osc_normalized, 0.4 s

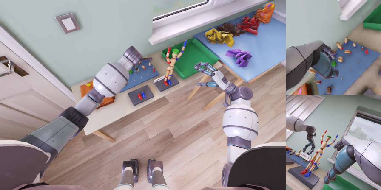R 593 -353 900, 56 66 -50, 33 38 86, 119, tips 21 -14 152, 30 130 154, 6 130 154. L 716 65 826, -2 1 -100, -97 -22 2, 48, tips 21 -25 153, 33 -93 155, 9 -93 155. Base. Camera 124 0 1506, 47 0 -88, 1 -100 0

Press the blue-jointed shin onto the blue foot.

[0.000, 0.000, 0.000, 0.000, 0.000, 0.000, -1.00, 0.000, 0.000, 0.000, 0.000, 0.000, 0.000, 0.000, 0.000, 0.000, 0.493, 0.130, -0.003, -0.007, 0.000, -0.123, 0.53, 0.000, -0.031, 0.001, 0.000, 0.055, 0.001, 0.000, 0.056, 0.001, 0.000, 0.000, 0.000]
